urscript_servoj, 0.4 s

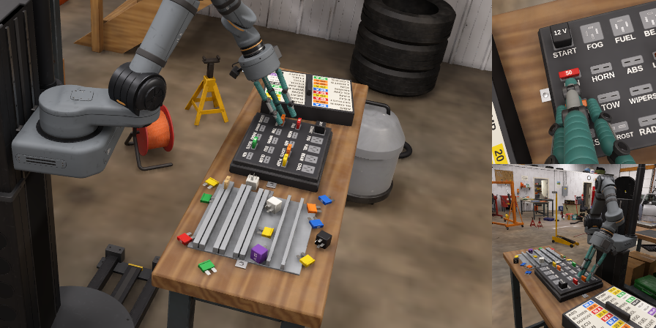R joints -10 -46 29 107 -61 46 61, 568 297 64, 53 -8 -85, 28 -92 26, 34. Torso joints 733. Base. Camera 499 -1274 927, -1 83 -55, 99 8 11
servoj([-0.1669, -0.8095, 0.5131, 1.8757, -1.0689, 0.7977, 1.0688])
rq_move(187)
set_torso([0.733])
set_base([0.000, 0.000, 0.0000])

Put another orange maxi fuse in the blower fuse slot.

servoj([-0.1647, -0.8170, 0.5040, 1.8861, -1.0754, 0.7993, 1.0786])
rq_move(167)
